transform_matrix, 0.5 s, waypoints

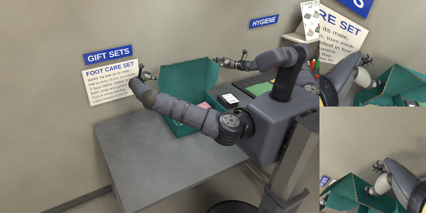R 736 -224 1124, 25 96 -9, 97 -25 0, 56, tips 15 11 124, 21 82 125, 4 83 125, -12 83 122, -27 85 109. L 764 234 1129, 16 -92 -37, -99 -17 -1, 56, tips 15 -11 125, 21 -82 126, 4 -82 125, -13 -83 122, -27 -85 109. Base. Camera -423 731 1809, 74 -33 -58, -43 -90 -3
right matrix: 0.020 0.967 0.253 0.736 0.088 -0.254 0.963 -0.224 0.996 0.003 -0.090 1.124; gripper: 0.056; thumb: 0.015 0.011 0.124; index: 0.021 0.082 0.125; middle: 0.004 0.083 0.125; ring: -0.012 0.083 0.122; little: -0.027 0.085 0.109
left matrix: 0.056 -0.986 0.156 0.764 -0.367 -0.165 -0.915 0.234 0.928 -0.006 -0.371 1.129; gripper: 0.056; thumb: 0.015 -0.011 0.125; index: 0.021 -0.082 0.126; middle: 0.004 -0.082 0.125; ring: -0.013 -0.083 0.122; little: -0.027 -0.085 0.109
base: 0.000 0.000 0.000

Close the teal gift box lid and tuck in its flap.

right matrix: 0.012 0.979 0.203 0.733 0.102 -0.203 0.974 -0.212 0.995 0.009 -0.102 1.125; gripper: 0.057; thumb: 0.014 0.012 0.124; middle: 0.004 0.082 0.125; ring: -0.012 0.082 0.122
left matrix: 0.029 -0.993 0.111 0.760 -0.370 -0.114 -0.922 0.223 0.929 -0.014 -0.371 1.128
